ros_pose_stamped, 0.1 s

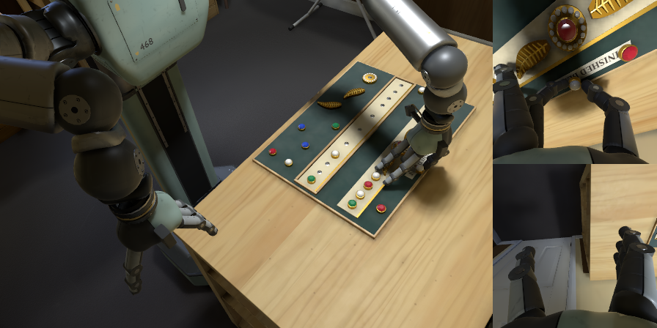R 510 -327 263, 0 0 -100, 0 100 0, 126, tips 0 -75 145, 23 74 147, 0 74 147, -23 74 147. L 680 251 30, 0 1 -100, 56 83 0, 19, tips 0 19 145, 23 -96 135, 0 -17 147, -23 -96 135. Base. Camera 849 -377 822, -51 36 -78, 71 69 -15
right_pose: {position: {x: 0.5102, y: -0.3274, z: 0.2628}, orientation: {x: 0.000, y: -1.000, z: 0.000, w: 0.001}}
right_gripper: {position: 0.1261}
right_thumb: {thumb_x: 0.0000, thumb_y: -0.0753, thumb_z: 0.1451}
right_index: {index_x: 0.0230, index_y: 0.0736, index_z: 0.1467}
right_middle: {middle_x: 0.0000, middle_y: 0.0736, middle_z: 0.1467}
right_ring: {ring_x: -0.0230, ring_y: 0.0736, ring_z: 0.1467}
left_pose: {position: {x: 0.6804, y: 0.2506, z: 0.0299}, orientation: {x: -0.292, y: -0.956, z: -0.003, w: 0.001}}
left_gripper: {position: 0.0188}
left_thumb: {thumb_x: 0.0000, thumb_y: 0.0193, thumb_z: 0.1451}
left_index: {index_x: 0.0230, index_y: -0.0958, index_z: 0.1350}
left_middle: {middle_x: 0.0000, middle_y: -0.0172, middle_z: 0.1466}
left_ring: {ring_x: -0.0230, ring_y: -0.0956, ring_z: 0.1351}
base: {forward: 0.0000, left: 0.0000, turn_left: 0.000}

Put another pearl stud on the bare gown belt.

right_pose: {position: {x: 0.5107, y: -0.3274, z: 0.2627}, orientation: {x: 0.000, y: -1.000, z: -0.001, w: 0.001}}
left_pose: {position: {x: 0.6801, y: 0.2498, z: 0.0358}, orientation: {x: -0.293, y: -0.956, z: 0.000, w: 0.002}}
left_gripper: {position: 0.0035}
left_thumb: {thumb_x: 0.0000, thumb_y: 0.0171, thumb_z: 0.1446}
left_index: {index_x: 0.0230, index_y: -0.0997, index_z: 0.1308}
left_middle: {middle_x: 0.0000, middle_y: -0.0147, middle_z: 0.1460}
left_ring: {ring_x: -0.0230, ring_y: -0.0997, ring_z: 0.1308}
